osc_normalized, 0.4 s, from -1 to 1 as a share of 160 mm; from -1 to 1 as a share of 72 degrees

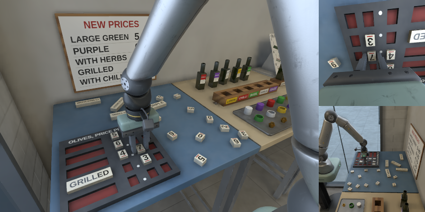R 432 120 29, 0 0 -100, 2 100 0, 31. Base. Camera 53 264 413, 76 -42 -50, -47 -88 2

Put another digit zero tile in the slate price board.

[-0.001, 0.000, 0.023, 0.000, 0.000, 0.000, 0.31, 0.000, 0.000, 0.000]
